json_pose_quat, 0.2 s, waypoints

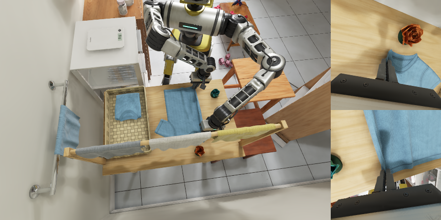R 291 100 23, 7 -18 -98, 36 -91 19, 4. L 569 211 24, 23 -11 -97, 36 -91 19, 4. Base. Camera 838 57 885, -38 -10 -92, -25 97 0
{"right": {"position": [0.291, 0.100, 0.023], "rotation": [0.093, 0.978, 0.186, 0.017], "gripper": 0.004}, "left": {"position": [0.569, 0.211, 0.024], "rotation": [0.076, 0.973, 0.194, 0.101], "gripper": 0.004}, "base": [0.000, 0.000, 0.000]}

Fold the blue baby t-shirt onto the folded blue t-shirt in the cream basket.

{"right": {"position": [0.290, 0.101, 0.023], "gripper": 0.005}, "left": {"position": [0.569, 0.211, 0.025], "rotation": [0.076, 0.973, 0.194, 0.102], "gripper": 0.000}}
